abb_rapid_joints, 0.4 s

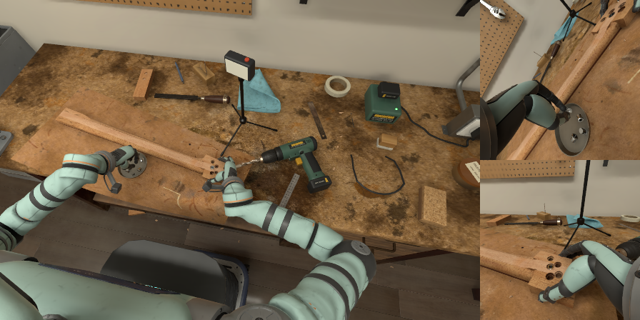R joints 37 45 -67 119 16 -61 139, 423 -39 26, 16 69 -71, 97 -22 1, 67, tips 13 -2 105, 18 78 106, 3 78 105. L joints 11 43 -24 135 51 -103 63, 382 217 60, 8 12 -99, -97 25 -5, 0, tips 13 -32 102, 14 -46 103, 5 -36 62. Torso joints 334. Base. Camera 119 -211 750, 44 12 -89, 20 -98 -4
T_ROB_R: MoveAbsJ [36.6,45.4,-66.5,118.5,16.2,-60.9,138.9], vmax, fine, tool0;
T_ROB_R: g_MoveTo 67.4;
T_ROB_R: Set_thumb [12.7,-1.6,104.7];
T_ROB_R: Set_index [17.6,78.4,106.1];
T_ROB_R: Set_middle [3.4,78.4,105.4];
T_ROB_L: MoveAbsJ [11.2,42.7,-23.8,135.3,51.3,-103.4,63.2], vmax, fine, tool0;
T_ROB_L: g_MoveTo 0.0;
T_ROB_L: Set_thumb [13.2,-31.7,102.4];
T_ROB_L: Set_index [14.1,-46.5,103.2];
T_ROB_L: Set_middle [5.0,-36.5,61.6];
Set_torso [334.5];
Set_base [0.0,0.0,0.0];

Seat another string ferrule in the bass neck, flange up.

T_ROB_R: MoveAbsJ [36.7,45.3,-66.5,118.6,16.6,-61.1,138.9], vmax, fine, tool0;
T_ROB_R: g_MoveTo 52.6;
T_ROB_R: Set_thumb [15.9,23.6,104.7];
T_ROB_R: Set_index [16.9,58.6,106.1];
T_ROB_R: Set_middle [2.7,67.9,104.9];
T_ROB_L: MoveAbsJ [8.0,44.3,-22.0,135.1,50.0,-107.0,66.4], vmax, fine, tool0;
T_ROB_L: g_MoveTo 7.2;
T_ROB_L: Set_thumb [13.2,-25.0,104.4];
T_ROB_L: Set_index [13.3,-53.6,104.9];
T_ROB_L: Set_middle [4.8,-36.5,62.1];
Set_base [0.0,-0.1,0.0];
